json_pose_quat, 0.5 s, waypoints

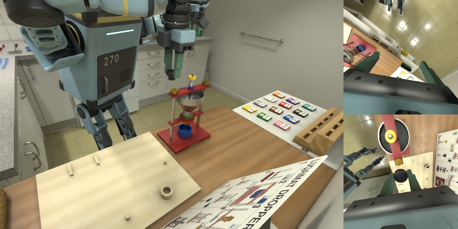R 495 -187 302, 0 0 -100, 91 -42 0, 34. L 389 190 349, 0 0 -100, 0 100 0, 110. Base. Camera 730 -638 488, -37 74 -56, 87 49 6
{"right": {"position": [0.495, -0.187, 0.302], "rotation": [0.001, -0.842, -0.540, 0.000], "gripper": 0.034}, "left": {"position": [0.389, 0.190, 0.349], "rotation": [0.000, -0.001, 1.000, 0.000], "gripper": 0.110}, "base": [0.000, 0.000, 0.000]}

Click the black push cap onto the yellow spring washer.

{"right": {"position": [0.523, -0.118, 0.323], "rotation": [0.000, -0.841, -0.540, -0.001], "gripper": 0.023}}
